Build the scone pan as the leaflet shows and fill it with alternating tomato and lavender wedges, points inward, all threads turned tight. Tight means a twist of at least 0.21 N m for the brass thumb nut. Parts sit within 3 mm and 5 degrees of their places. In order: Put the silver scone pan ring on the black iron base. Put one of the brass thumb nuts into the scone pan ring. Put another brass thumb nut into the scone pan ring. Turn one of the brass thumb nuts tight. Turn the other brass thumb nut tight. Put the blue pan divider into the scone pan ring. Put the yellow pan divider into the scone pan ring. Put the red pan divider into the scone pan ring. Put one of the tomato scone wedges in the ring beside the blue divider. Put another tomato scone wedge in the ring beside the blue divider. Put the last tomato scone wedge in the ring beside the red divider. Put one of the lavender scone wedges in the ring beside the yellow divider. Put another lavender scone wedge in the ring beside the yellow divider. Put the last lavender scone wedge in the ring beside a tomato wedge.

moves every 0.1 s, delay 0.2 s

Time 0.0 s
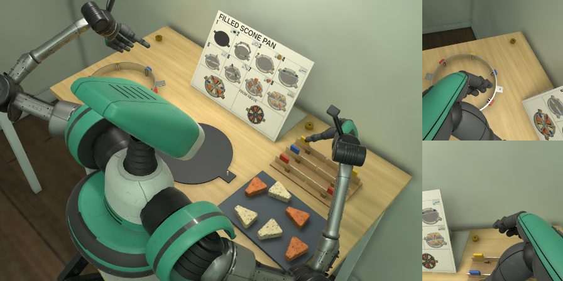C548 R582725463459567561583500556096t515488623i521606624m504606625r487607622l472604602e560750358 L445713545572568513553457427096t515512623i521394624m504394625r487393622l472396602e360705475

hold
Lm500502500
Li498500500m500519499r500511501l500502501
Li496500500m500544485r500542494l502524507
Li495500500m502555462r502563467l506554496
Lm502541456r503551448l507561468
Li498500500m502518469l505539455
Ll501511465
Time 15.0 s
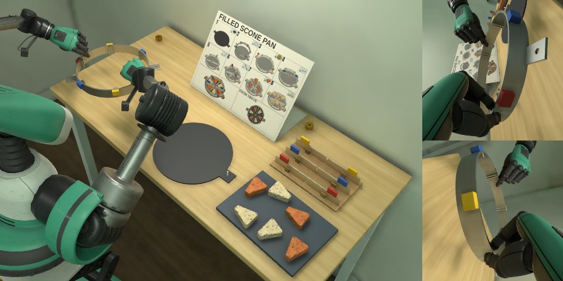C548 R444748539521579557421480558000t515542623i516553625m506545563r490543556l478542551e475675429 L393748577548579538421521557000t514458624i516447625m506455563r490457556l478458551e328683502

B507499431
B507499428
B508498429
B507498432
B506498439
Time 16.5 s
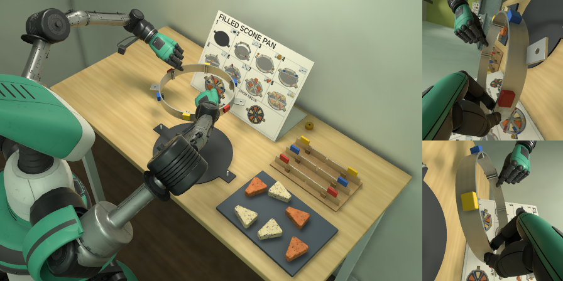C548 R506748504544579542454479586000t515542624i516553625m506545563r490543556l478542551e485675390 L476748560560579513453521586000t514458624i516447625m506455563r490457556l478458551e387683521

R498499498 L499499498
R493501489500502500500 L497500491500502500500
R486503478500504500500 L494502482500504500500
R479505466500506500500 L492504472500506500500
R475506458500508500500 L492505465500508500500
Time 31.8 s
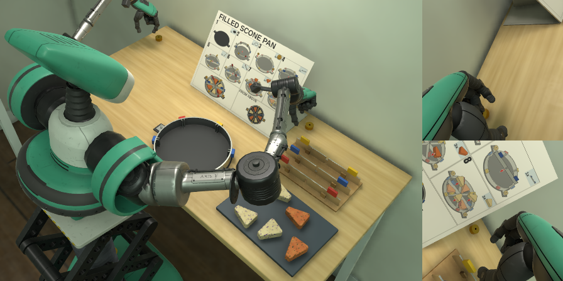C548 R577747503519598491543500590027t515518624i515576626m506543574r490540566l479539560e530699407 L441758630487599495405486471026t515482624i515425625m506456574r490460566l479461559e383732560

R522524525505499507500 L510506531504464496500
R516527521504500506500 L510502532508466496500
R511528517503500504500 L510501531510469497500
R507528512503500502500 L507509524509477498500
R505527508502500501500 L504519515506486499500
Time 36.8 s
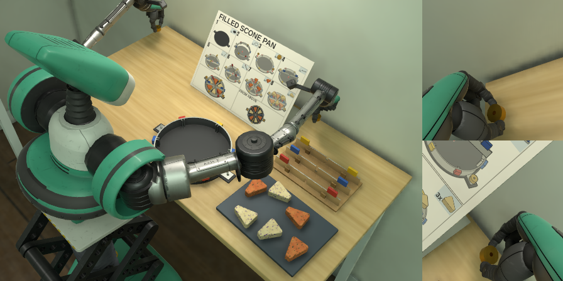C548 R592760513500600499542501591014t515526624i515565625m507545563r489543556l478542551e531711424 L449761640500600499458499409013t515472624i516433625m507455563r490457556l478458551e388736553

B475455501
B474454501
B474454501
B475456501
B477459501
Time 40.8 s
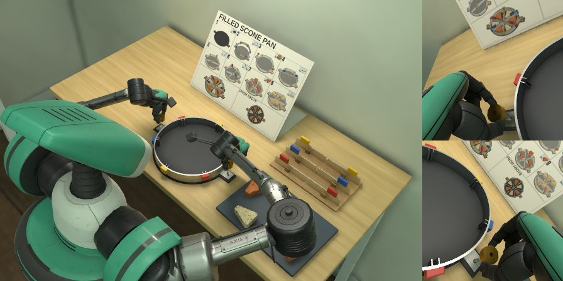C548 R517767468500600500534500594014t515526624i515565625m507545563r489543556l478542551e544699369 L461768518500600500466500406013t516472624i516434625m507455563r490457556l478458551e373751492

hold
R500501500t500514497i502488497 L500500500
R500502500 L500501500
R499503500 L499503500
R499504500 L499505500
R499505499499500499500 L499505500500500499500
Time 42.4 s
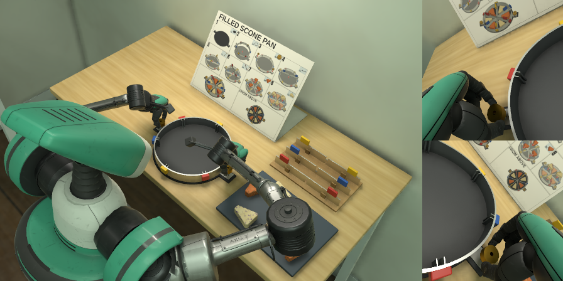C548 R516773468500600499541501591013t514527624i515566626m507545563r489543556l478542551e544702372 L461774518500600501459501409013t516472624i516434625m507455563r490457556l478458551e368750490

R500503500500519500500 L500503500500518499500
R500502500500518499500 L500502500500519500500
R501502500500518499500e493498517 L500502500499519500500
R500503500499518500500 L500503501499518499500
R500503500499518500500 L500503500500518499500
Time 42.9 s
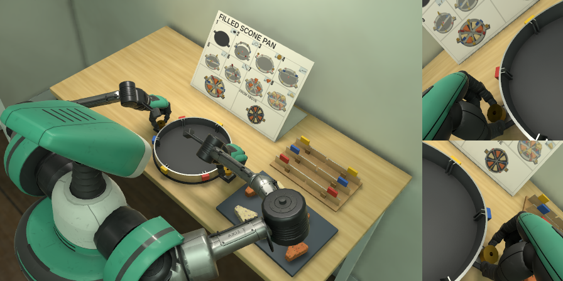C548 R516775468500600500572500569013t515527624i515566626m507545563r489543556l478542551e541703380 L461776518500600501428500431013t516473624i516434625m507455563r490457556l478458551e359743489

R500502500500518500500 L500502500500518499500
R500501500500518500500 L500501500500518500500
R500500500500515499500 L501501500500515500500
R500500500500508499500
R500500500500500500500 L500500500500500500500
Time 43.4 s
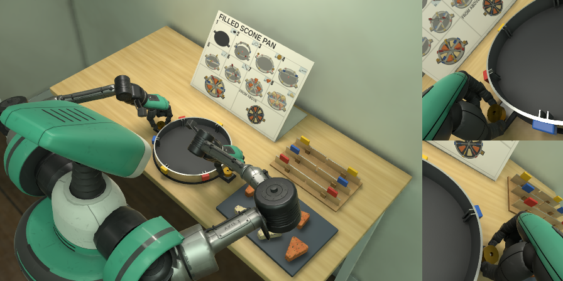C548 R517776467499600500590501544013t514527624i515566626m507545563r489543556l478542551e539704387 L461777518500600500410501456013t516473624i516434625m507455563r490457556l478458551e356739489

Lt499487497
hold
hold
hold
hold
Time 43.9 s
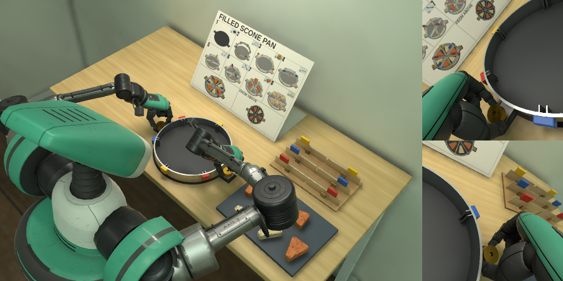C548 R517776467500600500592500539013t514527624i515566626m507545563r489543556l478542551e538705388 L461777518500600501408500460013t515473624i516434625m507455563r490457556l478458551e356739489

R501501497512498505500t502512497i501488497 L499502502487498495500t500488497i501510497
R501502495523493510500t501505499i500495499 L497503504477493490500t500495499i500505499
R501502496517479510500t500499500i501500500e519508450 L497502503483478491500t501500500i500499500
R501502499506464505500i501501500e512502458 L497503500494463497500t500501500
R501502500501456502500t499498500i501501500 L498502498499456500500t500502500i500499500e496503496
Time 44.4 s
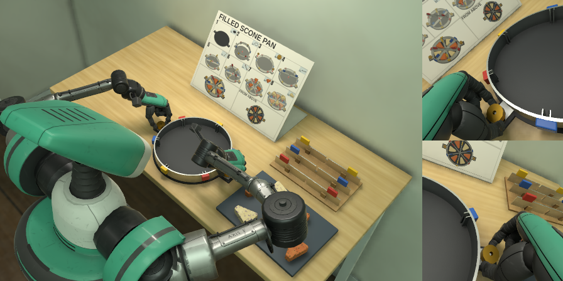C548 R517777467488597520585500552014t515526624i515567626m507545563r489543556l478542551e544708374 L460777518512597480415500447014t515473624i515433625m507455563r490457556l478458551e354738487

R500501501500454501500t499498500i500501500 L498501498500454500500t500503500i500499500
R501499501500458500500t500497500i500502500e500489488 L499499499501458500500
R501498501501464500500t500498500 L500499499501464500500t501501500
R502498502501470501500i500501499 L500499499501468500500
R502499502501481501500m500499504r500498504l501498502 L500499498501479501500t500501500m500500502r500501501l500501501
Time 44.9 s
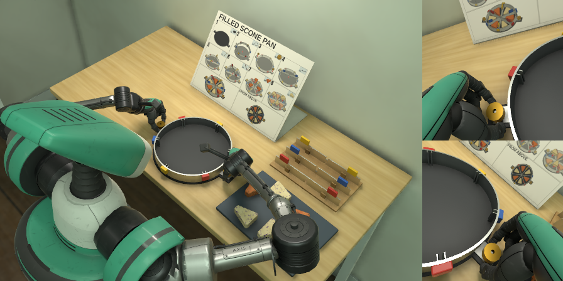C548 R516777467478597506531501595019t514523624i515570626m507545563r489543556l478542551e546705363 L460778518523597492470500405018t515476624i515431625m507455563r490457556l478458551e355744486

Rm500500506r500499503l500499503 Lm500501505r500502504l500502504
Rm500500506r500499503l500499502 Li500499500m500500506r500501503l500501503
R499499500m500500504r500500502l500500502 Lm500501506r500501502l501502503
Lr500500502l501501503
Rr500500502 Lm500500502l501501503
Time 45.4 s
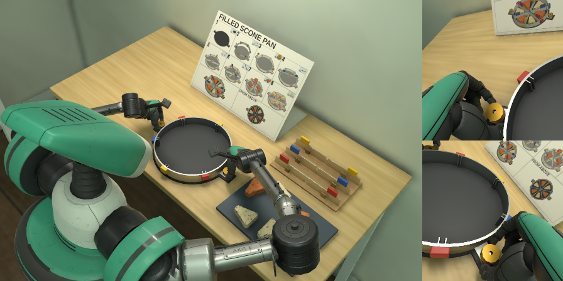C548 R517777467476597502508500600019t514523624i515571625m507544569r490542559l478541553e546706363 L460777518524597499494500400019t515477624i515430625m507456569r490458559l478460554e363752487

Rt501505500i500497500m499500504r500498506l501498505 L500499500500501500500t500495500i500504500m500500504r500501507l501500505
R500500499500502500500 L500499500500503500500t501490498i501509498m500500502r500501505l500500503
R500500498500509500500i500496500l501499504 L500500500500509500500t500499500i500501500m499500502r500501504l500500503
R499500498500520500500i500498500m500500501r500500501e501504496 L500500501499520500500t500497499i500504499l500500501
R499500499500528500500t501514496i501487496m500500498r500501498l500501499e503519495 L500500501499529500500t501486496i502515496m500500498r500500498l500500498
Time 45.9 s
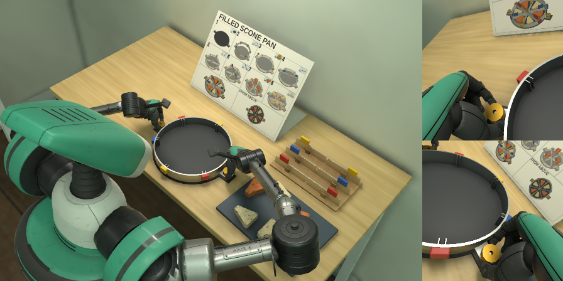C548 R517777467476597502512500599015t515526624i515569625m506544574r490540565l479539559e546706363 L460777518524597498490500400014t515473624i516432625m507457573r490459565l479461559e363752487

R499500499500532499500t503525491i504475491m500500497r500500497l501500497e503528499 L501500501500532499500t502474492i504527491m500500497r500500497l501500497
R500500499500537499500t503526490i504473490m500500497l501500497e501526507 L501500501500536499500t502468488i505532487m500500497
R500499499500542499500t503526491i504473490m500500497r500500497l501501497 L501500501499541500500t502470489i504530488m500500497r500500497l501499497e489469504
R500499499500544499500m500500497r500500497l501500498 L501499501499544499500t501474490i503527489m500500497r500500497
R500499499500544499500t503524491i502475490m500500497l500500498 L501499502500544499500t501477492i502524491m500500497l501500498
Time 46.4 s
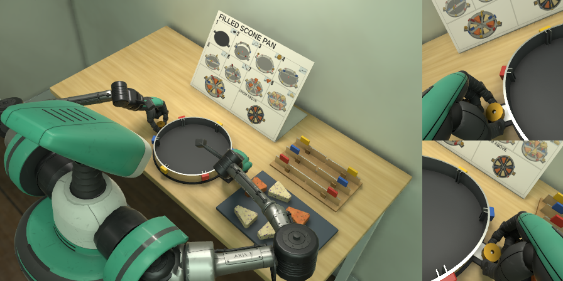C548 R516777467482597517570500571011t515529624i518567625m506544570r490540563l479539556e547716366 L460778518516597483431499427011t516471624i517434625m506456570r490460563l479461556e352736487

R499498499500544500500t504523492i498478492m500500497r500500497l500500498 L502499502500544499500t501480494i502521493m500500497r500500497l500500498
R499498499500533499500t505520493i497480493m500500497l500500498e489503533 L502499501500533499500t499484495i503517495m500500497l500500498
R500499499499515499500t505519494i498481494m500500497r500501497l500501498 L501499500500516499500t498487496i502514496m500500497r500499497l500500498
Rt504514496i501486496m500500497l500501498 Lt498489497i502510498m500500497l500499498
Rt502509498i501491498r500501498 Lt497491498i501509498m500499498
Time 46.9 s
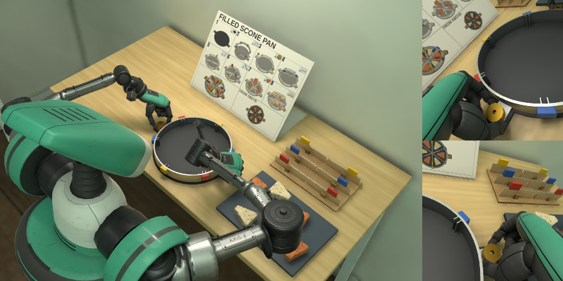C548 R516777467496597524599500517011t516529624i516566625m506544566r490540559l479540553e542718382 L460778518504597476402500481013t517473624i515434625m506456565r490460558l479460553e360742490

R500499498500500500500t500508498i501492498m500501498r500501498l500501499 Lt498490498i502510498r499499499
R500499499t499508498l500501499 Lt498494499i501506499m500499499l500499499
Rt499506499i500494499 Lt499496499i501503499m500499500r500499500l500499500
R500499499500498500500t500502500i500498500m500499501r500500501 L500499499500498500500t500499500i500501500m500500501r501500500l500500501
R500499499500491500500t501500500i500501500l500499501 L499500499500492500500t500501500i499500500m500501500l500501500
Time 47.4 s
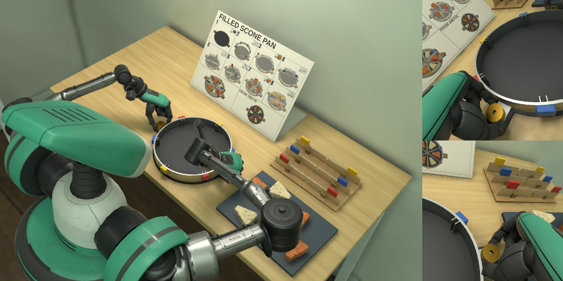C548 R516777467496597524599500516013t517527624i516567625m506545563r490541556l478542551e542718382 L460777518504597476402500482015t516474624i515433625m506455563r490458557l478459551e360742490

R501500499500473500500t501499500 L499500499500474500500i500499500m500501500r500501500e484494491
R502500500500456501500t500498500i500502500 L499500498500457500500t500502500i500498500e484509484
R502499499500450501500i500502500 L498499497500450500500e490518484
R501500500500449501500t499498500e507493463 L498500498500449500500
R501499502501453501500e503489476 L499499499501453500500m500500501r500500501l501500501
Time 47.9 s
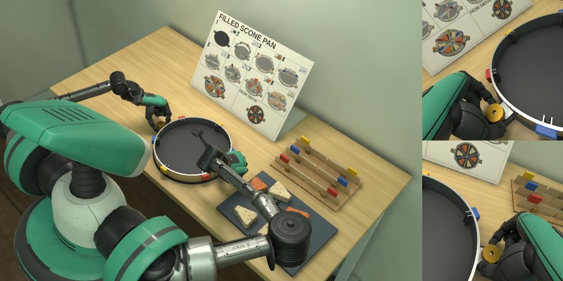C548 R517777467486597519581500558016t518525625i516569626m506544564r490541557l478541552e545717372 L460778518514597480420499440017t516476625i515431625m506456563r490459557l478460551e355742486

R501499502501459501500 L499500499501459501500m500500502r500500502
R501499501501462501500t499499500i500499500m500500504r500500502l501499502 L500500499500462501500m500501506l501501503
R501498502501470501500m500500506r500500504l501499504 L501499498500470500500t499500500m500500506r500500504
R501499502502485501500t498499500i499500500m500500506r500499503l501499503 L501499498500485501500m500500506r500501504l500501505
Rm500500506r500498504 L500500499500496501500m500500505
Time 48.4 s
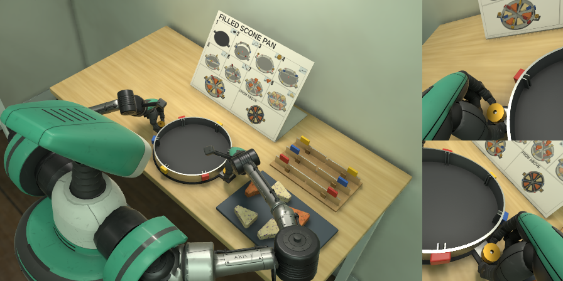C548 R517777467477597503516501599018t517523625i516570626m506543566r490541558l478540553e547713361 L460777518525597496486500401018t516477625i515430626m506457567r490459559l479460553e361753484

Rt499500500r500498503l500500502 Lr500500502l500500503
R499499499500500500500r500500502 Lr500500502l500500502
Rt499502500i500498500m500501502r500501503l500500504 L500500500500501500500t500498500i500502500m500499502r499500503l500500502
R501500499500502500500t500510498i501490498m500500501r500501502l501500502 L500500500500503500500t501491498i501509498m500499500l500500501
R500500499499510500500t500502500i500497500m500500501r500500502l501500502 L500500500500510500500t500498500i500503500m500500501r500500502
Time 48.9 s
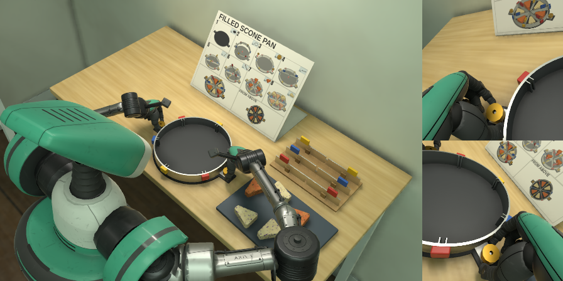C548 R517777467476597502508500600018t515523625i515570626m506543573r490540564l478539558e547714361 L460777518525597498494500400018t515476625i515430626m506457573r490460564l478461559e365756485

R499500498499524500500t501506499i501494499e500508498 L500500500500523500500t500494499i500507499
R499500498500534500500t501515496i502484496m500500497r500501498l500500498 L500499501500533500500t501485496i502516496m500500498r500499498l501500498
R500500498500539499500t502522493i503477492r500500497 L500499501500539500500t502476492i504524491m500500497r500500497
R499499499500543499500t502519494i503479493m500500497 L501500501500544500500t501480494i504520493m500500497r500500497l501499497
R499499499500546499500t502517495i503480494m500500497r500500497l501500498 L501499501499547499500t500483495i503519494m500500497r500500497
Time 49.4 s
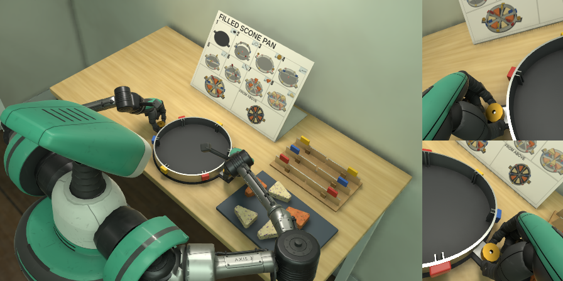C548 R517777467479597512551501586011t515529624i515567625m506543572r490540564l479539558e547717361 L460778518520597488450499413012t516472624i515433625m507456572r490460564l479461558e355747484

R499499499500548499500t501516496i502483495m500500497r500500497l501501498e492505539 L501499501499547499500t500484496i502517495m500500497r500500497l501500498
R498499499500548499500t501515496i501484495m500500497l501501498 L502499501500548499500t501485496m500500497r500500497l500500498
R498499499500538499500t501514496i501486496m500500497r500500497l500500498 L502498500500538498500i502516495m500500497r500500497l500500498
R499499499499519499500t501512497i501489497m500500497l500500498 L501498500499519498500t500487496i502514496m500500497l500500498
Rt501510498i501491498m500500497r500501497l500500498 Lt499488497i502512497m500500497r500499497l500499498
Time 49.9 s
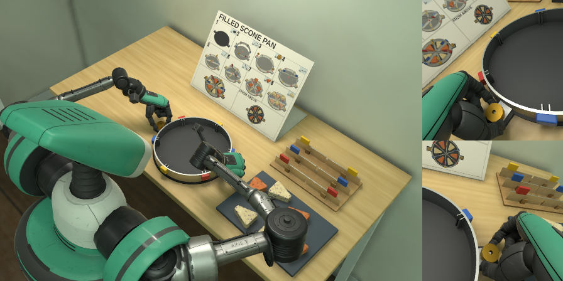C548 R517777467494597524597500526012t515528624i515566625m506543568r491540561l479540555e544720376 L460778518506597477404499473012t516473624i515434625m507456568r490460560l479460554e358744488

R500499499500500500500t501508498i501492498l500501498 Lt499489497i502511497m500500497l500499498
R500499499t501507498i501493498m500501498 Lm500499498
Rt501506499i501494499r499501499l500501499 Lt500490498i502511498m500499498r499499499l500499499
Rm500501500r499502500 Li501510498l500499499
Rt500509498i501490498 L500498499m500499499r500499499
Rr500501500 Lt499492498i501509498r500498499
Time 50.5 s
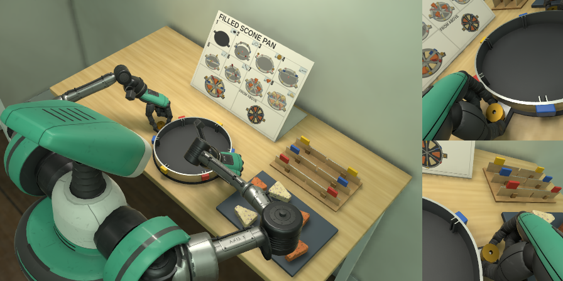C548 R517777467496597524599500516014t515527624i515567626m506544564r490542557l478541552e542721381 L460777518505597476402500482014t515473624i515433626m507455563r490458557l478458551e361746489

Rt500507498i501492498 Lt499494498i501507498m500500501r500499500
Rt500505499i501494499 L500498500t499495499i501505499m500501502r500500501l501501501
Rt501504499i501496499m500500502r500500501l500500501 Lt500496499i501504499m500501504r500501503l501501503
Rt500503499i500497499 Lt500497499i501503499m500500502r500501502l500501501
R500499499500498500500t500501500i500499500m500500501 L500499500501498500500t500499500i500501500m500500499r500500499l500499500
R500499500500493500500t499500500i499500500m500500499r500500499l500500499e503495494 L500499500501493500500t500500499i499500500l500500499
R501500500500476500500t500499500i500501500 L498499499500476501500t500501500i500499500m500500498l500499499e484492494
R502500500500458501500t500498500i500501500 L498500498500458501500t500501500i500498500r500499499e482503486
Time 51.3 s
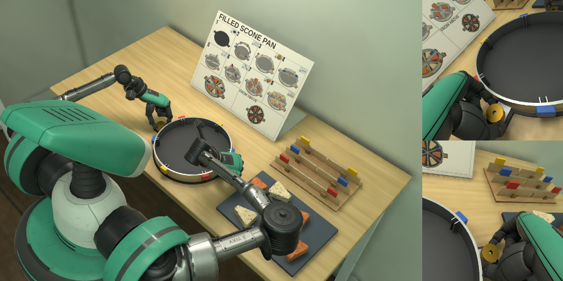C548 R517777467496597524598500518015t515526624i515568626m506544565r490542558l478541553e542721381 L461777518505597476402500480015t515475624i515433625m507456565r490458558l478459552e361746489

R502499499500449501500t500497500i500502500 L498499497500450500500t500502500i500497500e487512484
R501499499500447501500i500502500 L498499497500448500500
R501499501501451501500t500499500e504489473 L499500498500452501500
R502499502501458501500 L500500499501458501500m500500501r500501501l500501500
R502499502501463501500 L500500499501462501500
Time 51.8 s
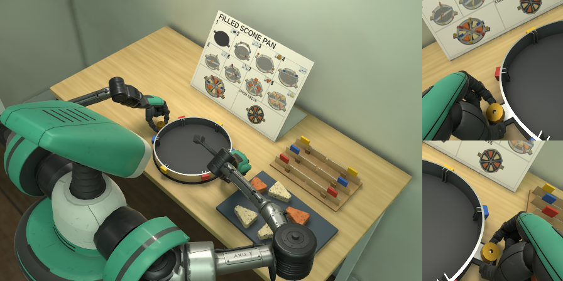C548 R517777466481597513562501579019t515523624i515571626m506544564r490542557l478541551e547717364 L460777517519597485439499421019t515477624i515430626m507456563r490457556l478458551e355748483

R501499502501471501500m500499503r500499502l501498502 L500500499500470500500m500501505r500501502l501502503
R501498501501485501500m500500506r500497504l501498503 L500500499500485501500m500500506r500501506l501501502
Rm500500506r500499506l501499505 L500500499500496501500m500500506l501501506
Rm500500503r500500505l500499504 L499500499m499500506r500501503
R499500500m500500502r500500504 Lm499501504r500500502l500500503
